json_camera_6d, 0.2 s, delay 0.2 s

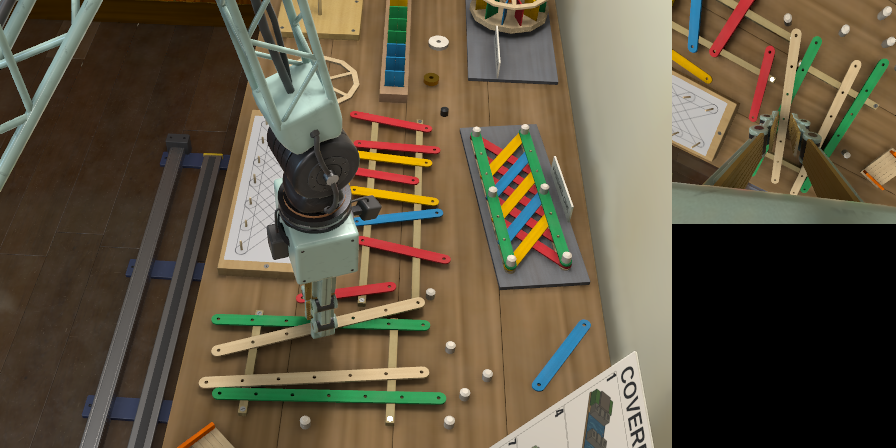R -24 131 1301, 1 64 77, 27 74 -62, 22. Camera 1079, 0 -69 -73
{"arm": {"position": [-0.024, 0.131, 1.301], "rotation": [0.963, -0.212, 0.165, 0.269, 0.739, -0.618], "gripper": 0.022}}

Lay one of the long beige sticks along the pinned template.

{"arm": {"position": [-0.024, 0.137, 1.308], "rotation": [0.963, -0.213, 0.164, 0.269, 0.744, -0.611], "gripper": 0.022}}
